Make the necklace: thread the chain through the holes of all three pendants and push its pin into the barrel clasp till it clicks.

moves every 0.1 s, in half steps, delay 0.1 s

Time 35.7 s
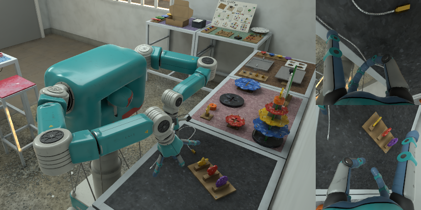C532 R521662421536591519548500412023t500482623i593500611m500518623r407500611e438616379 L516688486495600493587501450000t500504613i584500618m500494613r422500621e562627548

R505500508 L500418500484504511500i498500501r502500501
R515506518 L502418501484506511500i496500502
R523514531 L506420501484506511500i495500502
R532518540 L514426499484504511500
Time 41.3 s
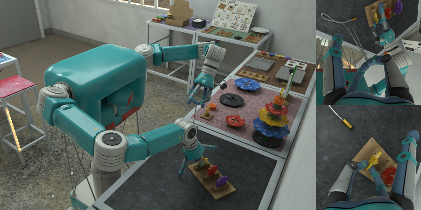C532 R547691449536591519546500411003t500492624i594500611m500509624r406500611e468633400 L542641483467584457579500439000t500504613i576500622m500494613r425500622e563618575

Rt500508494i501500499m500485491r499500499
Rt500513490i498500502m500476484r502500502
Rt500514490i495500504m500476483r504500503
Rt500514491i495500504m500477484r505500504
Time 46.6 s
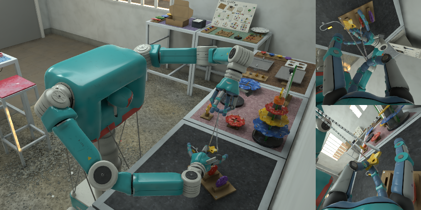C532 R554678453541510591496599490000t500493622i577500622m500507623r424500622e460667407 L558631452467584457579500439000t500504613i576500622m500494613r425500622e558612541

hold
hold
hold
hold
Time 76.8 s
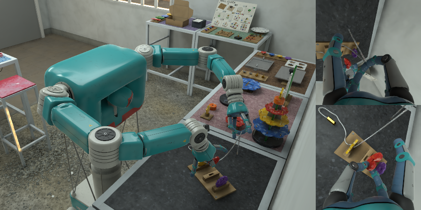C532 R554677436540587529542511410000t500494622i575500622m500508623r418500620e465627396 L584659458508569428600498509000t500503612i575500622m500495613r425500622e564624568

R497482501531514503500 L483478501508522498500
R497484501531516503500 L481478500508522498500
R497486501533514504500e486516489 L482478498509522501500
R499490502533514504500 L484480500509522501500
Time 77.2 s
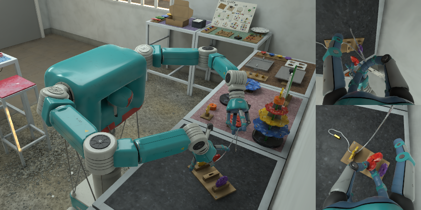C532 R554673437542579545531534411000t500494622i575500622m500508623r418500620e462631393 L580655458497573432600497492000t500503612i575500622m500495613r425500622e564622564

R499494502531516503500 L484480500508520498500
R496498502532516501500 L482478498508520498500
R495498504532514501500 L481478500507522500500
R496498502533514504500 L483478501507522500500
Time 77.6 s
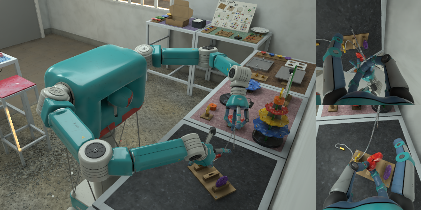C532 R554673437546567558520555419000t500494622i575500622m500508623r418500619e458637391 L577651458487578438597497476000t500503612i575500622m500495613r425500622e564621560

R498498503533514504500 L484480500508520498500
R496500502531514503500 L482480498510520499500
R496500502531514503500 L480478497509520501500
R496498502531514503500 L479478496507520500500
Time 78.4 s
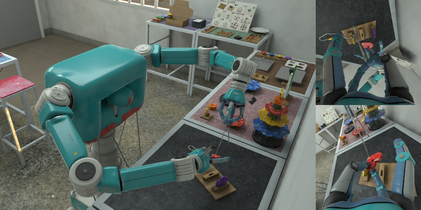C532 R553673439558538572502588452000t500494622i575500622m500508623r418500619e450653390 L567644456474584452587499451000t500503612i575500622m500495613r425500622e562615550

R498500503531514503500 L457478486
R499502502531514503500 L457480483500502500500
R497504501534514502500 L456482480
R497506501531514503500 L462484477
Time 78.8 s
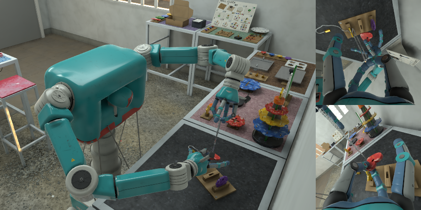C532 R553674439565521573496597476000t500494622i575500622m500508623r417500619e446662392 L558640452473584453586500449000t500503612i575500622m500495613r425500622e560613547

R498506503527514502500 L472484476
R498502503521510501500 L482488475
R497500501513506501500 L490492470
Rm500477484 L497494467
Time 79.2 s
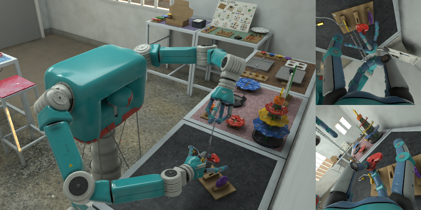C532 R553675439570511570493599492000t500494622i575500622m500508623r417500619e443668394 L554638446473584453586500449000t500503612i575500622m500495613r425500622e558611541

R499498502 L504498467
L505500468
L504500470
L503500476
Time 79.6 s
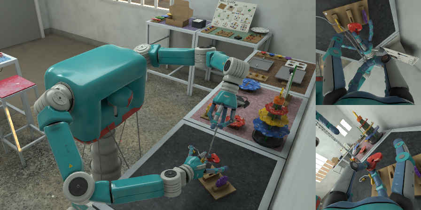C532 R553675439571511570492599492000t500494622i575500622m500508623r417500619e443668394 L555638438472584453586500449000t500503612i575500622m500495613r425500622e555611533

L502500482
L500500488
L497500493
L498498496
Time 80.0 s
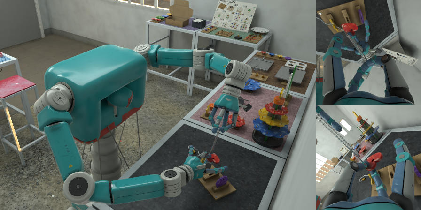C532 R553675439571511570492599492000t500494622i575500622m500508623r417500619e443668394 L555639435472584453586500449000t500503612i575500622m500495613r425500622e553611529

hold
hold
hold
hold
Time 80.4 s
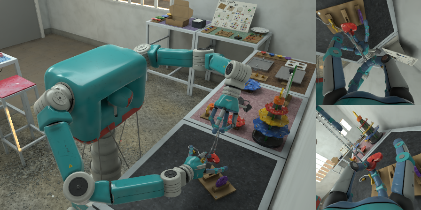C532 R553675439571511570492599492000t500494622i575500622m500508623r417500619e443668394 L555639435473584453586500449000t500503612i575500622m500495613r425500622e553611529

hold
hold
hold
hold
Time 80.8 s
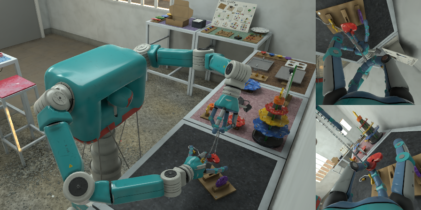C532 R553675439571511570492599492000t500494622i575500622m500508623r417500619e443668394 L555639435473584453586500449000t500503612i575500622m500495613r425500622e553611529

hold
hold
hold
hold
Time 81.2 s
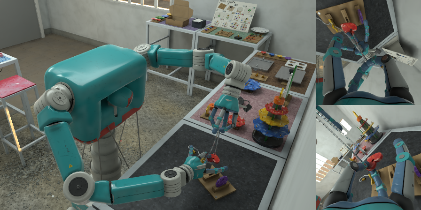C532 R553675439571511570492599492000t500494622i575500622m500508623r417500619e443668394 L555639435473584453586500449000t500503612i575500622m500495613r425500622e553611529

hold
R499492502
R499486502
R500480500
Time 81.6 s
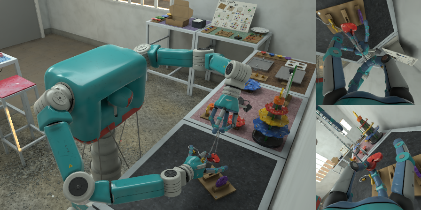C532 R553674439571511570492599492000t500494622i575500622m500508623r417500619e444668394 L555639435473584453586500449000t500503612i575500622m500495613r425500622e553611529

R502478501
R501480503
R499486502
R498488499e500490496
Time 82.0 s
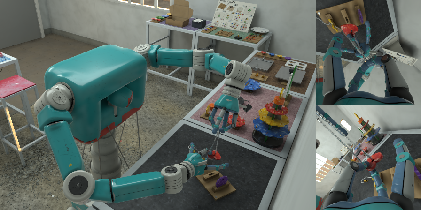C532 R554671439571511570492599492000t500494622i575500622m500508623r417500619e444666393 L555639435473584453586500449000t500503612i575500622m500495613r425500622e553611529

R498488499e500490496
R499490502e499494497
R498490503e501498498
R499486502e501496498
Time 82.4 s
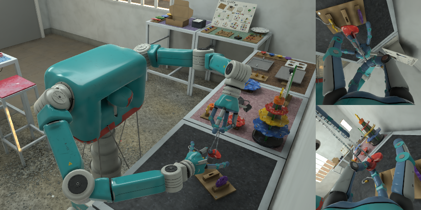C532 R554669439571511570492599492000t500494622i575500622m500508623r417500619e444664392 L555639435473584453586500449000t500503612i575500622m500495613r425500622e553611529

R500484500e500492496
R499484502e500492496
R499488502e499496497
R497492501e500498500
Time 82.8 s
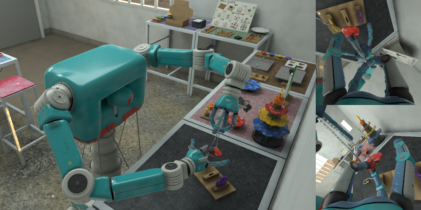C532 R554666439571511570492599492000t500494622i575500622m500508623r417500619e444662391 L555639435473584453586500449000t500503612i575500622m500495613r425500622e553611529

hold
hold
hold
hold
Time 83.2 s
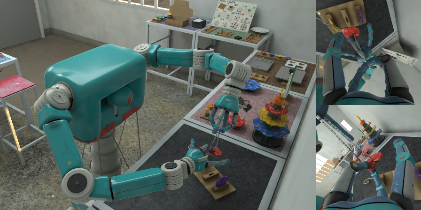C532 R554666439571511570492599492000t500494622i575500622m500508623r417500619e444662391 L555639435473584453586500449000t500503612i575500622m500495613r425500622e553611529

hold
hold
hold
hold
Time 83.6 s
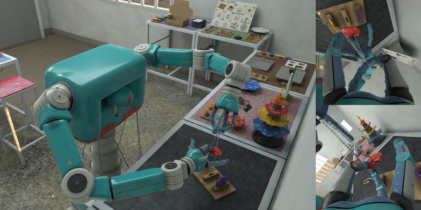C532 R554666439571511570492599492000t500494622i575500622m500508623r417500619e444662391 L555639435473584453586500449000t500503612i575500622m500495613r425500622e553611529

hold
R499492502 L499500502
R499488502 L499504502
R500480500 L499510502
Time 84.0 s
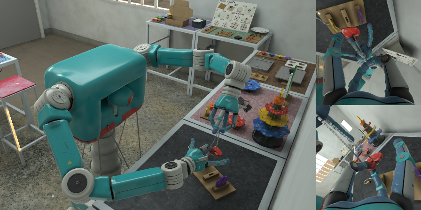C532 R554665439571511570492599492000t500494622i575500622m500508623r417500619e444662391 L555640435473584453586500449000t500503612i575500622m500495613r425500622e553611529

R497474501 L497514501
R497468501 L497518501
R499466502 L499518502
R499466502 L499516502
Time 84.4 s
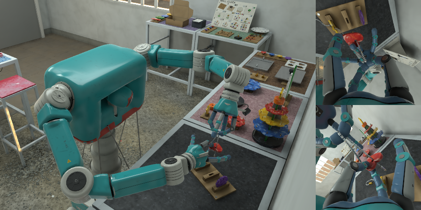C532 R554660439571511570492599492000t500494622i575500622m500508623r417500619e445658389 L555644435472584453586500449000t500503612i575500622m500495613r425500622e554614530

R499470502 L499512502
R498478499 L499506502t500497496i506500497m500507494r494500497
R499484502 L499502502t500504498i512500494m500498497r488500494
R499490502 L501500506t500509499i516500490m500492498r481500487
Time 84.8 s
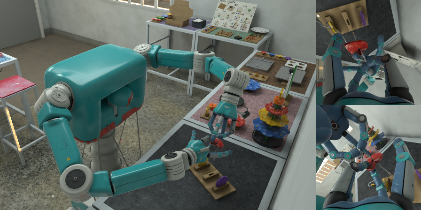C532 R554655439571511570492599492000t500494622i575500622m500508623r417500619e445655388 L555646435473584453586500449000t500505611i581500620m500495612r419500620e554615530

R499494502501500498500 L504498512496500502500t500509500i514500490m500491499
L513496524490500505500t500507500i510500492m500492500
R499498502 L522498537486502508500t500503500m500496501r495500495
L527502547482502510500t500501500m500499501
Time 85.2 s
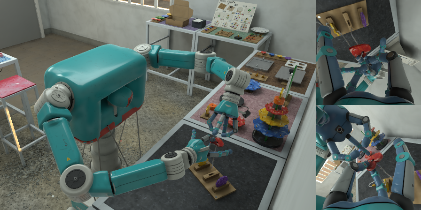C532 R554655439571510570493599492000t500494622i575500622m500508623r417500619e445656388 L558646440470580448586500449014t500514611i595500610m500486611r409500613e558618537

L527508547480502514500t500499500r495500496
L521518539476502516500m500501500
L512530526472502518500r498500498
L503540514471502517500r498500498
